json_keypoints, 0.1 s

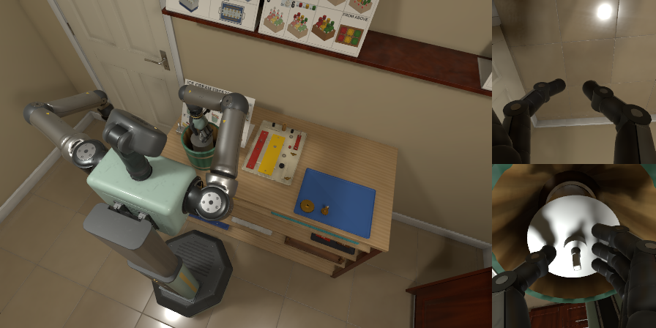R 506 65 200, -3 -4 -100, -15 -99 5, 40, tips 0 -30 145, 23 28 146, 0 28 147, -23 28 146. L 420 545 52, 1 1 -100, -99 15 -1, 19, tips 0 19 145, 23 -102 129, 0 -17 147, -23 -103 129. Base. Camera -236 -436 1327, 50 17 -85, 36 -93 3
{"right": {"points": [509.8, 69.8, 319.9, 510.7, 94.5, 198.6, 501.7, 35.0, 201.4], "thumb": [0.0, -29.6, 144.8], "index": [23.0, 28.0, 146.3], "middle": [0.0, 28.4, 146.8], "ring": [-23.0, 27.9, 146.2]}, "left": {"points": [418.9, 544.1, 171.8, 400.6, 548.1, 51.7, 439.0, 542.1, 51.9], "thumb": [0.0, 19.1, 144.9], "index": [23.0, -102.4, 129.3], "middle": [0.0, -17.4, 147.0], "ring": [-23.0, -102.6, 129.0]}, "base": [0.0, 0.0, 0.000]}

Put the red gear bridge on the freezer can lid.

{"right": {"points": [512.5, 68.4, 351.0, 513.5, 94.3, 229.7, 504.1, 32.3, 232.6], "thumb": [0.0, -31.6, 144.8], "index": [23.0, 30.0, 146.3], "middle": [0.0, 30.4, 146.8], "ring": [-23.0, 29.9, 146.2]}, "left": {"points": [419.1, 544.0, 171.7, 400.6, 548.2, 51.6, 439.3, 542.2, 51.8], "thumb": [0.0, 18.7, 144.8], "index": [23.0, -102.4, 129.8], "middle": [0.0, -17.5, 147.0], "ring": [-23.0, -103.3, 128.2]}, "base": [0.0, 0.1, 0.000]}
